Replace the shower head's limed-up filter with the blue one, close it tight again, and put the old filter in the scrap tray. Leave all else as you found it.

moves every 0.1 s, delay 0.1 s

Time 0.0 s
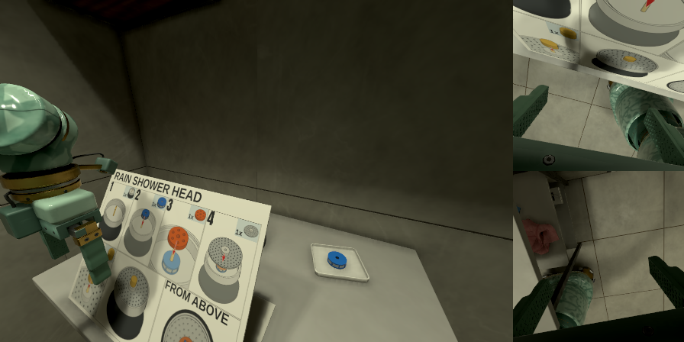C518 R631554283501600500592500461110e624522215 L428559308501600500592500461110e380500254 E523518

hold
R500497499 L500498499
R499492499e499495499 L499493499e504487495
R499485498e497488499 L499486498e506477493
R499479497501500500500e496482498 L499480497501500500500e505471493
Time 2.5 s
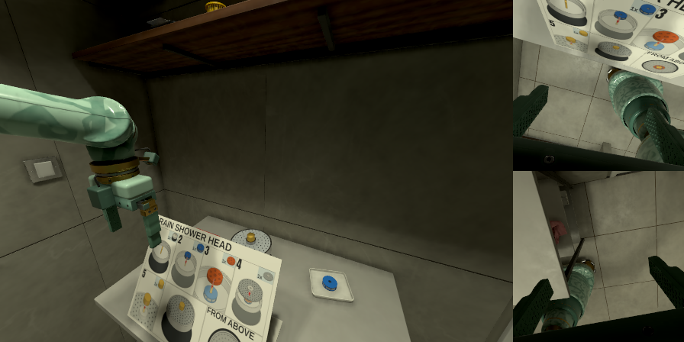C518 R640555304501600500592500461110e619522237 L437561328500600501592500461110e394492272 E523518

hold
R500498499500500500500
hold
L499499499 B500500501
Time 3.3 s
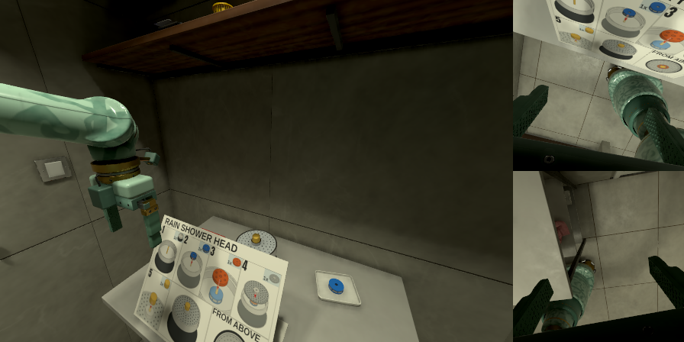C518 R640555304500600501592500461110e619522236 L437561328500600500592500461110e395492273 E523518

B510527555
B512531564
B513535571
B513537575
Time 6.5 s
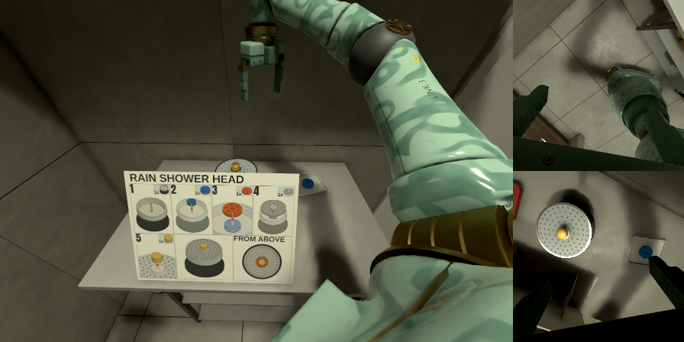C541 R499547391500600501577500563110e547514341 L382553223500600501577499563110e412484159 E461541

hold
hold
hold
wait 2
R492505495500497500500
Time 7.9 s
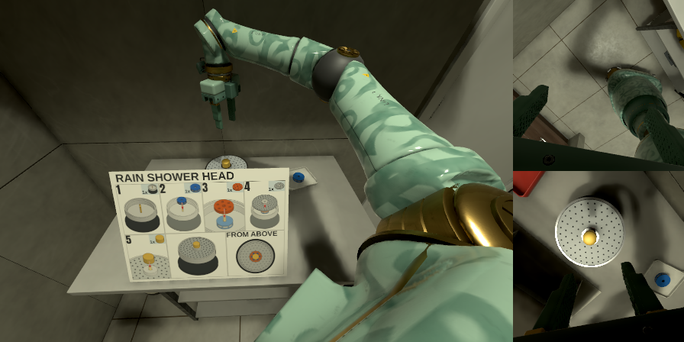C542 R474571380501600500548499587052e537525346 L382552219500600501575499566110e414484156 E459542

R491546495500486500500
R495538497500489500500
R498527498500492501500
R500515499500495501500
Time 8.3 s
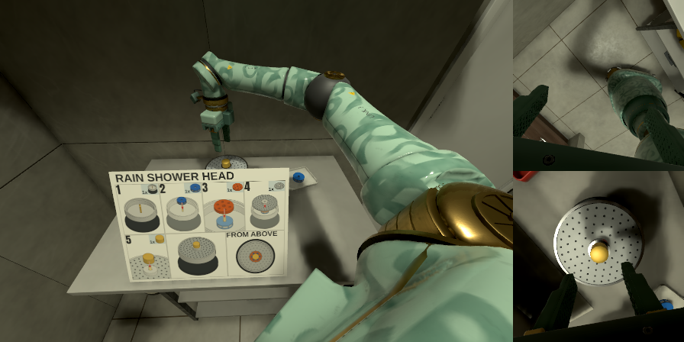C542 R470590378500600500530500595052e536536347 L382552219500600501575499566110e414484156 E459542

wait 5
R500499500
hold
hold
hold
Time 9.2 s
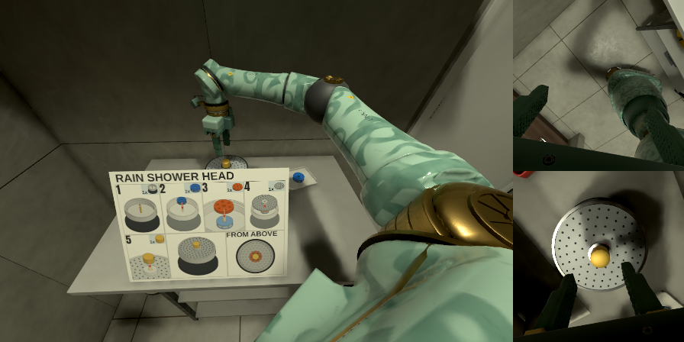C542 R470591378500600500529500596052e536537348 L382552219500600501575499566110e414484156 E459542

R501508500500507500500
R501518501500514500500
R501523501500516500500
R500523501500516500500
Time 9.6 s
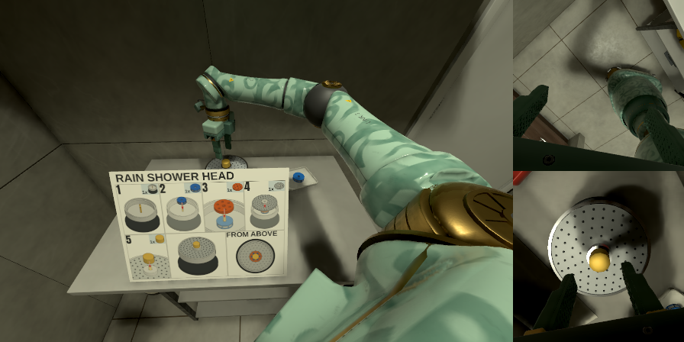C542 R470596379500600500541500591052e536539348 L382552219500600501575499566110e414484156 E459542

R500523500500517500500
R500522500501516500500
R500515500501509500500
R500509499500503500500
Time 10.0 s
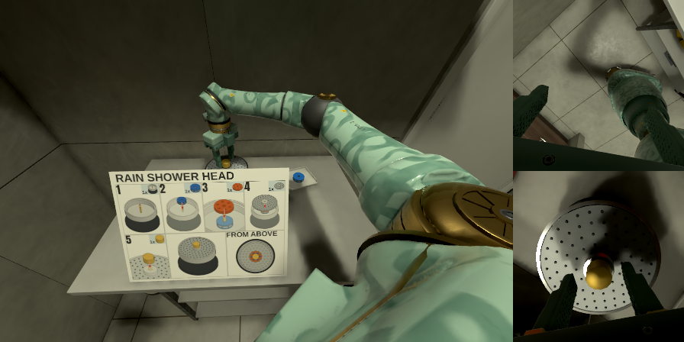C542 R470606379500600500561500579052e536546348 L382552219500600501575499566110e414484156 E459542

R501504499
hold
hold
R500499500500500500463
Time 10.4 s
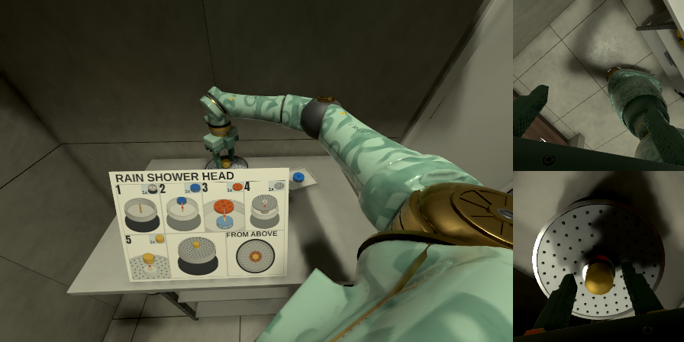C542 R471607379500600500561500579052e536547348 L382552219500600501575499566110e414484156 E459542

hold
hold
hold
R500499500500496500500
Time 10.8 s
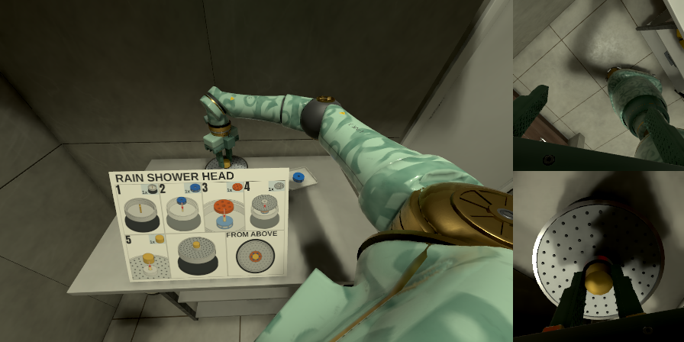C542 R471607379500600500562500579029e536547347 L382552219500600501575499566110e414484156 E459542

R500499500500478500500
R500499500500458500500
R500499500500449500500
R500499500500447501500
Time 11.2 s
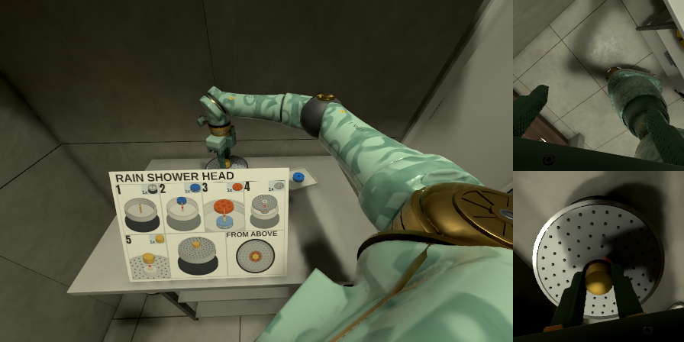C542 R470607379500600500525500597029e536546348 L382552219500600501575499566110e414484156 E459542

R500499500500447501500
R501499500500447500500
R501499501500447500500
R500499501500447500500
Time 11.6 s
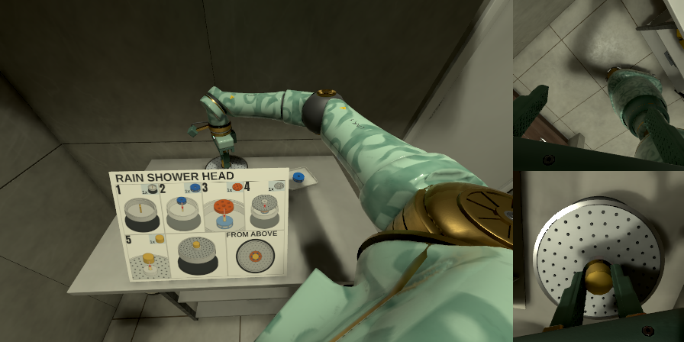C542 R470607378500600500450500587029e536544348 L382552219500600501575499566110e414484156 E459542

R500499501500447500500
R500499501500447500500
R500499502500446500500
R500499502500446500500
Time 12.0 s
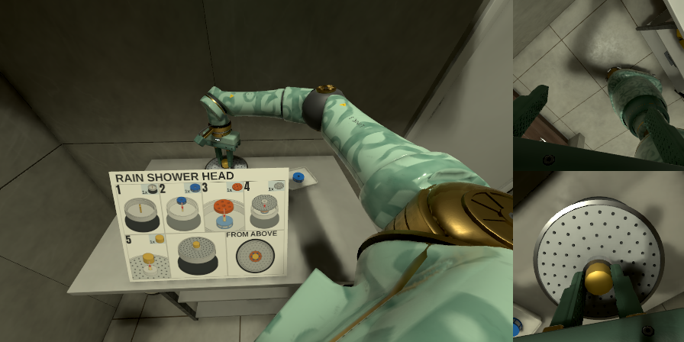C542 R470607378500600500403500525029e536542348 L382552219500600501575499566110e414484156 E459542

R500499502500448500500
R499499502500447501500
R499499502500447501500
R499499502501447501500
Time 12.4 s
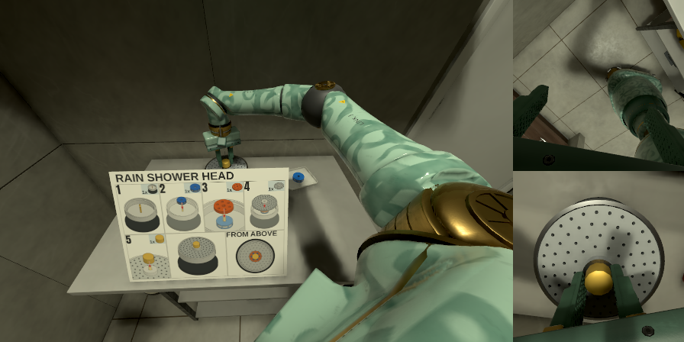C542 R471607378501600499419500442029e535539348 L382552219500600501575499566110e414484156 E459542

R499499502500447501500
R498499501500447501500
R498499501500447501500
R498499501500447501500
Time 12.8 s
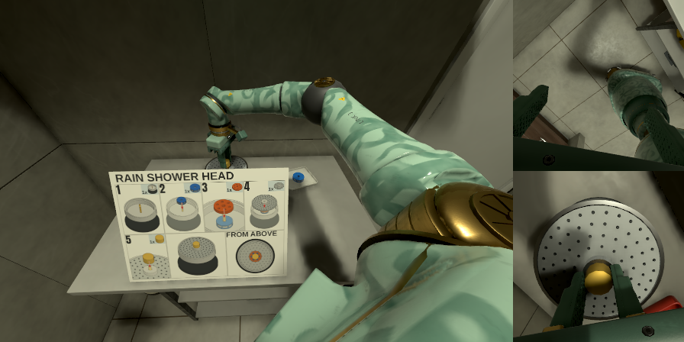C542 R471607378501600500474500404029e534538348 L382552219500600501575499566110e414484156 E459542

R498498501499446501500
R498498500499447501500
R498498500499447501500
R498498500499447501500
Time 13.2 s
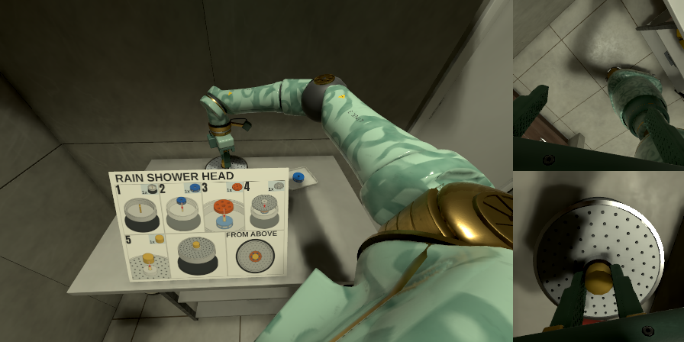C542 R471607379501600500550500413029e534536347 L382552219500600501575499566110e414484156 E459542

R498498500499447501500
R498498499499447500500
R499498499500446500500
R499498499500447500500
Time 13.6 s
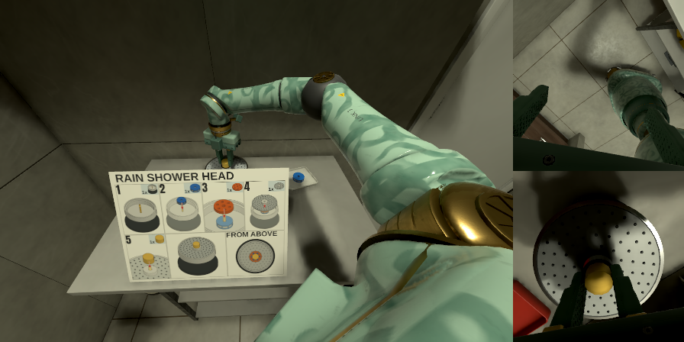C542 R471607379500600500596500474029e534535347 L382552219500600501575499566110e414484156 E459542

R499498499500447500500
R499498499499450500500
R500498499499469500500
R500498499500488500500
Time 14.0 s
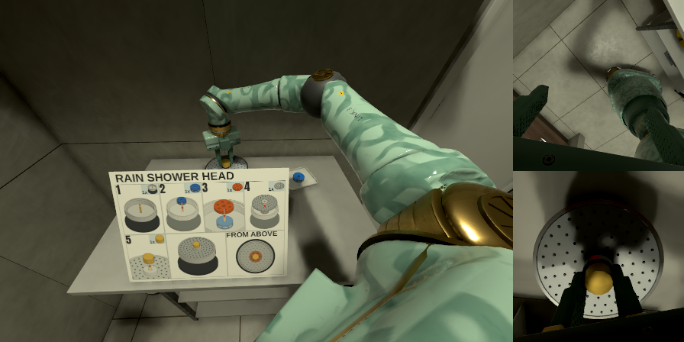C542 R471607379501600500590499544029e533534347 L382552219500600501575499566110e414484156 E459542

hold
hold
R500498499500500501515
hold
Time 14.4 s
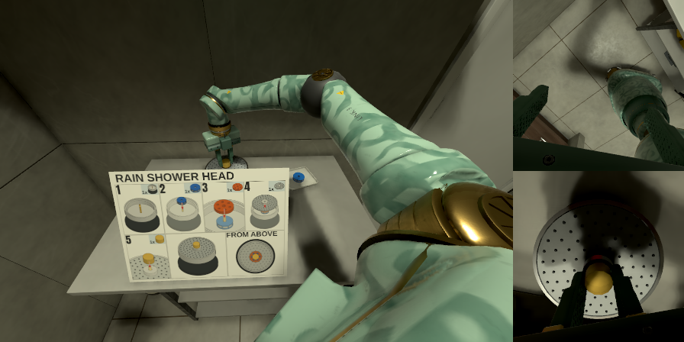C542 R471607379501600500587499548029e533534347 L382552219500600501575499566110e414484156 E459542

hold
hold
R500500500500512500500
R500500500500533499500
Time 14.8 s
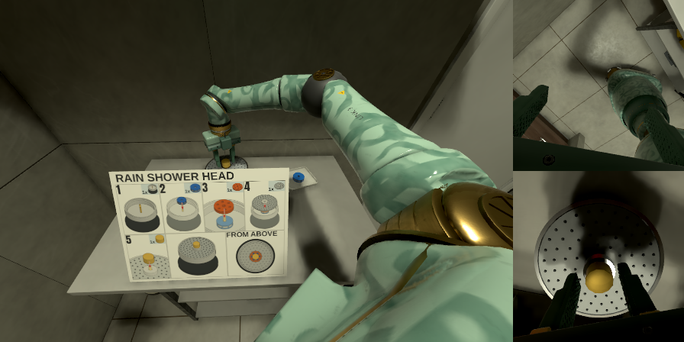C542 R470607379500600500590500543044e534534347 L382552219500600501575499566110e414484156 E459542

R501500500500548499500
R501500500500553500500
R501500500501554500500
R500500499501553500500
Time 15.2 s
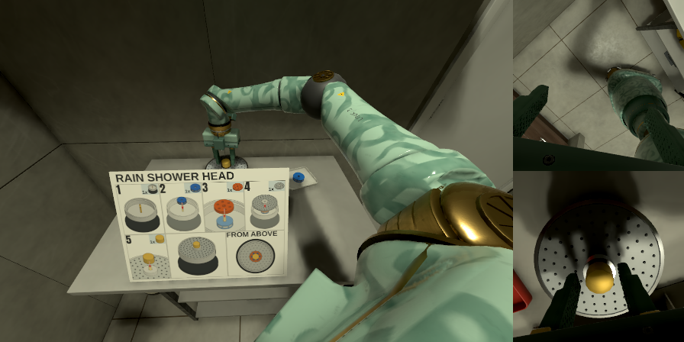C542 R471607379500600500596500471044e534535347 L382552219500600501575499566110e414484156 E459542

R500500499500553500500
R500500500500554500500
R500499500500553500500
R501500499500553500500
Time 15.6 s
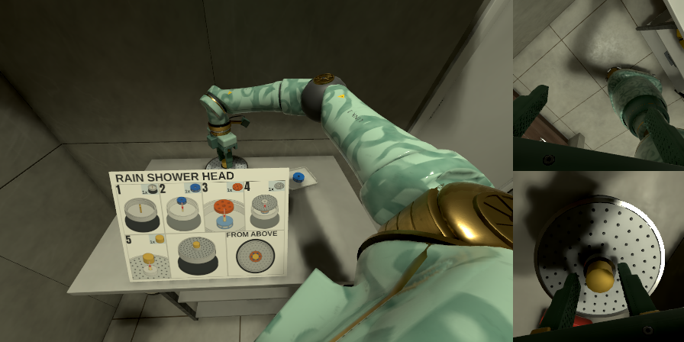C542 R470607379500600500555500417044e534536347 L382552219500600501575499566110e414484156 E459542

R501500499501553500500
R500500500501553500500
R500499500500553500500
R500499500500553500500
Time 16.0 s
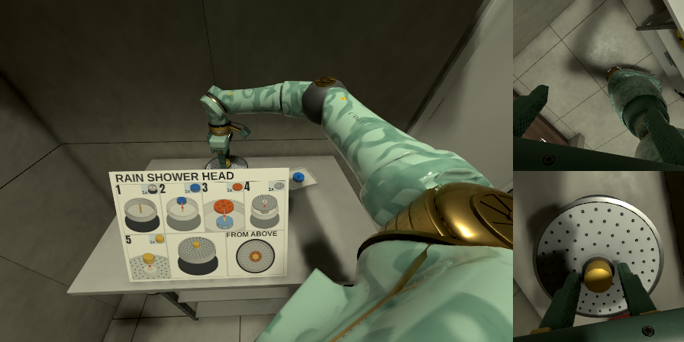C542 R470607379500600500481500402044e535538347 L382552219500600501575499566110e414484156 E459542

R501500500500553499500
R500500500500553499500
R500500499500554500500
R500500499501554500500
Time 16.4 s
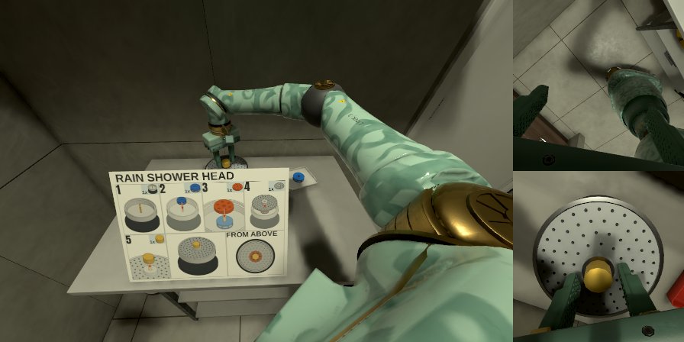C542 R470607379500600499412500453044e535540348 L382552219500600501575499566110e414484156 E459542

R501500500501553500500
R500499500500553500500
R500500499500553500500e500501500
R500500499500553499500
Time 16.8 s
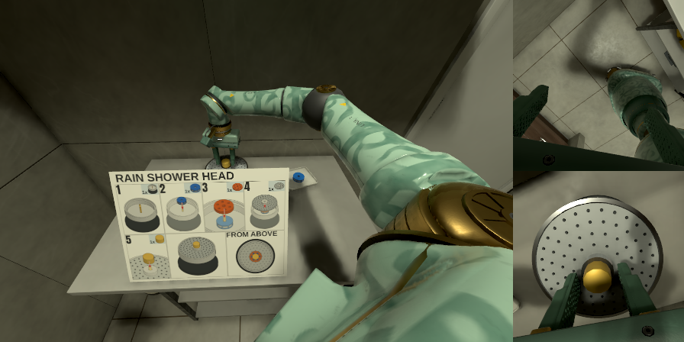C542 R470607379500600500402500520044e536541348 L382552219500600501575499566110e414484156 E459542

R500499500500553499500
R500500500500553500500
R500500500500542500500
R501500499500520500500
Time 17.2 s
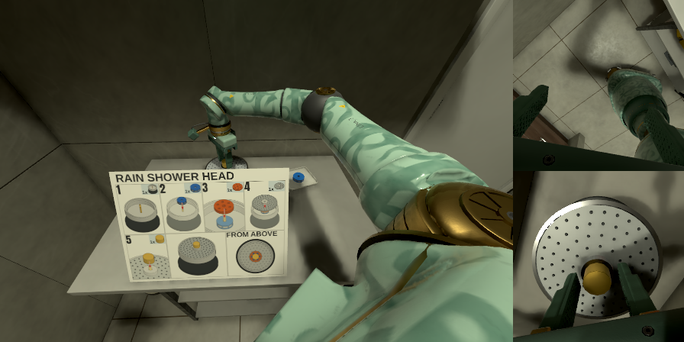C542 R470607379500600500443500582044e535543348 L382553219500600501575499566110e414484156 E459542

hold
R500499500500500500500
R500499500500500500471
hold
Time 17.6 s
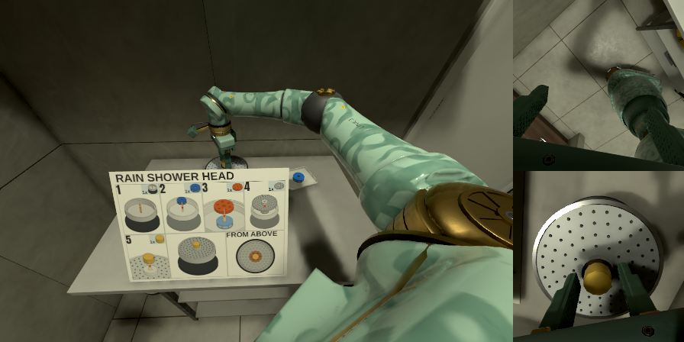C542 R470607379500600500452500588041e536543348 L382553219500600501575499566110e414484156 E459542

hold
hold
R500499501501488500500
R500499501500467500500
R500499501500452500500
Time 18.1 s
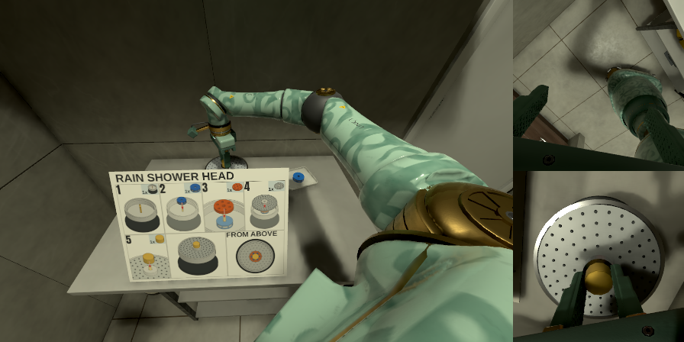C542 R470607378500600500447500585029e536543348 L382553219500600501575499566110e414484156 E459542

R500499501500447501500
R500499501500446501500
R500499501500447501500
R500499501501446501500
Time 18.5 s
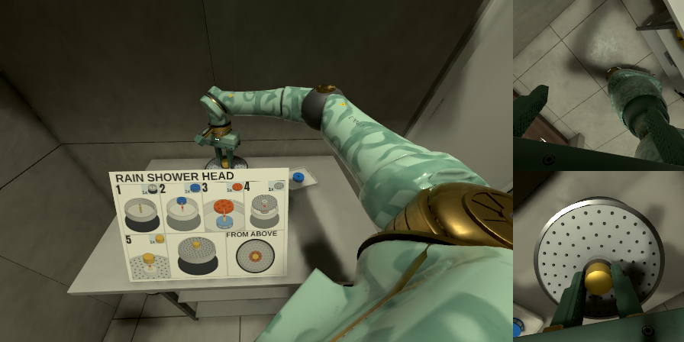C542 R471607378500600499404500527029e535541348 L382553219500600501575499566110e414484156 E459542

R499499501501446501500
R499499501500446501500
R499499501500446501500
R499499501500446501500
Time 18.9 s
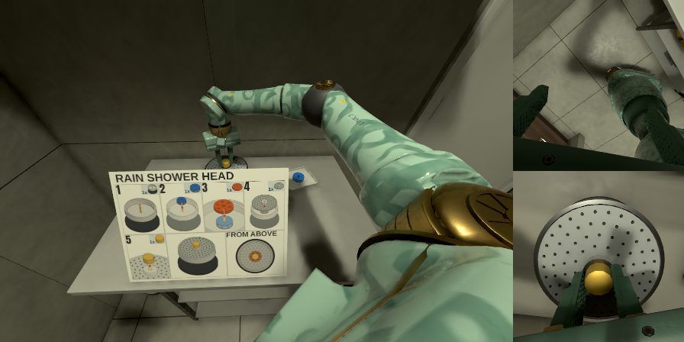C542 R471607378500600500417500444029e535539348 L382552219500600501575499566110e414484156 E459542

R499499501500446501500
R499499501499446501500
R498499501499446501500
R498499500499446501500
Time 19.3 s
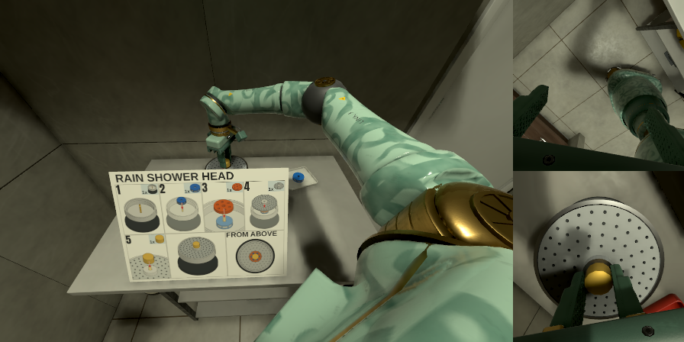C542 R471607379501600500481500402029e534537348 L382553219500600501575499566110e414484156 E459542

R498499500499446501500
R498499500499446501500
R499498500499445501500
R499498500499445500500
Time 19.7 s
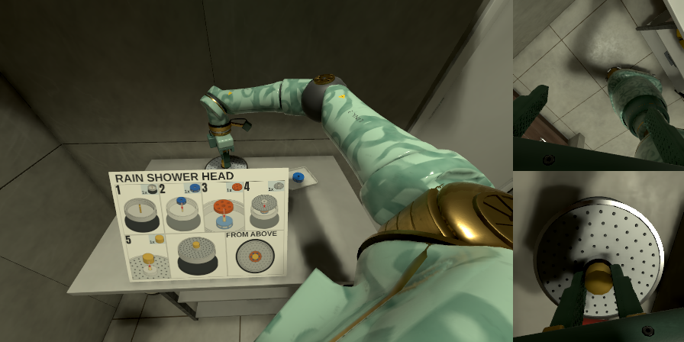C542 R471607379500600500547500412029e534536347 L382552219500600501575499566110e414484156 E459542

R499498499500446500500
R499498499500447500500
R499498499499446500500
R499498499499446500500
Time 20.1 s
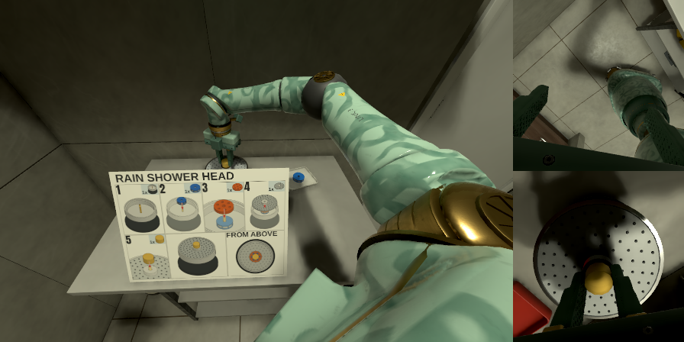C542 R471607379500600500596500472029e534535347 L382552219500600501575499566110e414484156 E459542

R499498499500447500500
R499498499500458501500
R500498499500479500500
hold
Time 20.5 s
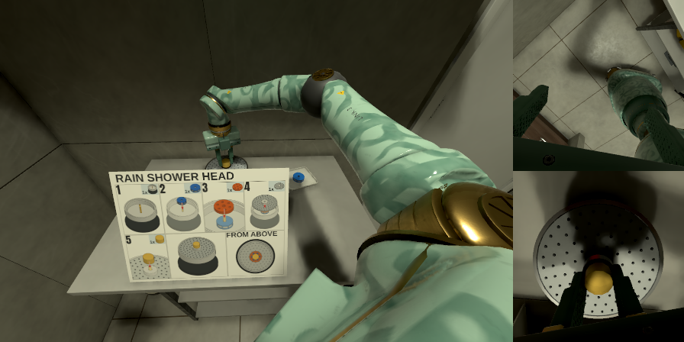C542 R471607379500600500589500545029e534534347 L382553219500600501575499566110e414484156 E459542

hold
R500498499500500500515
hold
hold
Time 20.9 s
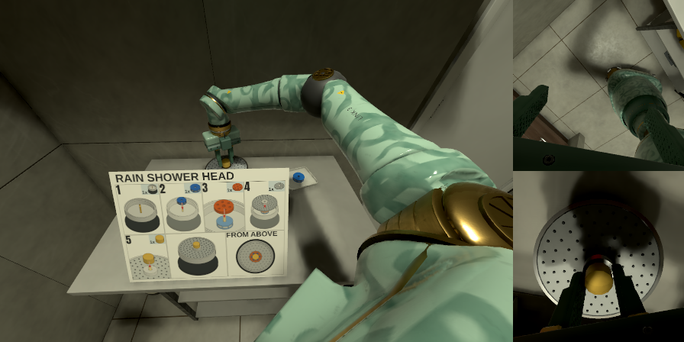C542 R470607378500600500588500547044e534534347 L382553219500600501575499566110e414484156 E459542

hold
R501500500500504500500
R500500500500523500500
R500500500500543500500
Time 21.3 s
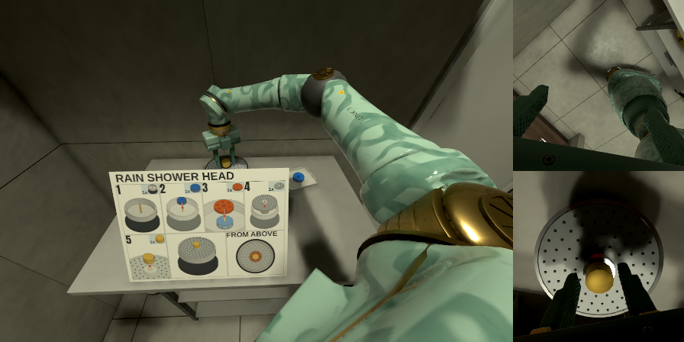C542 R471606378500600500591500542044e534534347 L382553219500600501575499566110e414484156 E459542

R500500500500553500500
R501500500500555500500
R501500499500554500500
R500499499501554500500
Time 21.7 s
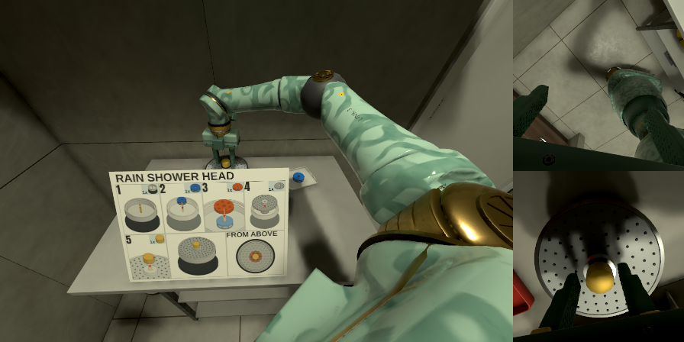C542 R471607379500600500594500467044e534535347 L382553219500600501575499566110e414484156 E459542

R500499499501555500500
R500500500500555500500
R500500500500554500500
R501500500500555500500
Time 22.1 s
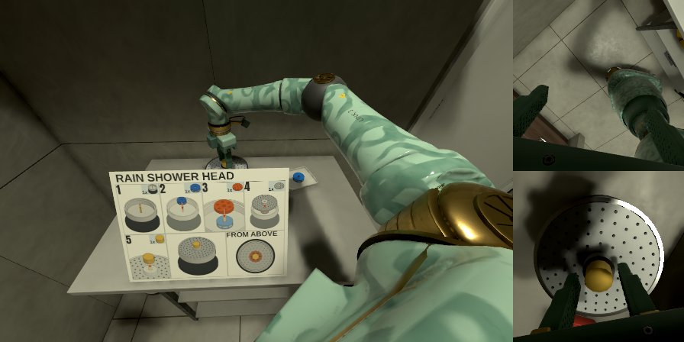C542 R470607379500600500551500414044e534536347 L382553219500600501575499566110e414484156 E459542

R501500499500555500500
R500500499500555500500
R500499500501554499500
R500500500501555499500
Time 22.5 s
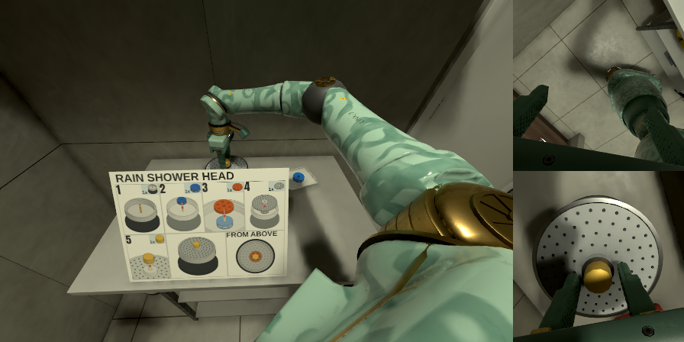C542 R470607378500600499473499404044e535538347 L382553219500600501575499566110e414484156 E459542

R500500500500554500500
R501499500500554500500
R501499500500555500500
R500500499501555500500
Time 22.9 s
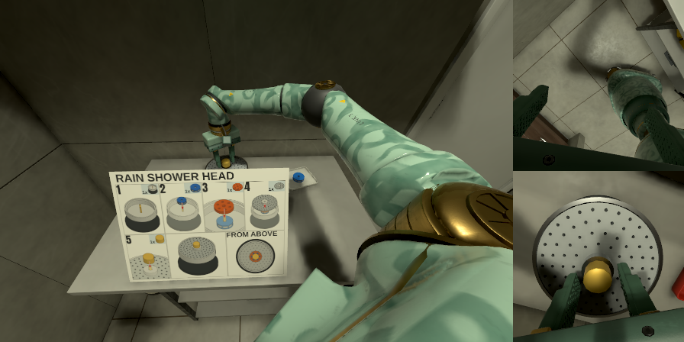C542 R470607379500600500412500453044e535540348 L382553219500600501575499566110e414484156 E459542

R500500499501555500500
R500500500500554500500
R500500500500554500500
R500500500500554499500e500501499
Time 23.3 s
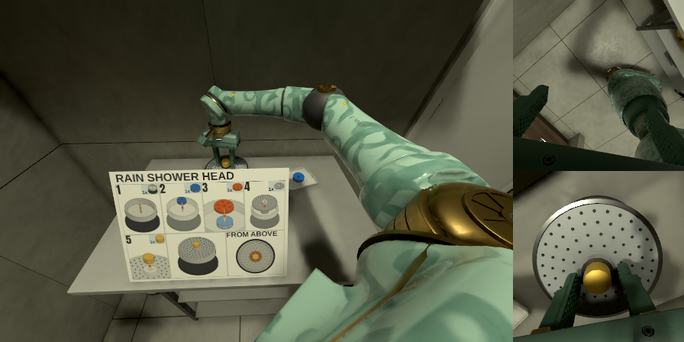C542 R470607379499600500405499531044e536542348 L382553219500600501575499566110e414484156 E459542

R500499499500554499500
R500499499500555500500
R500500500500555500500
R501500500500551500500
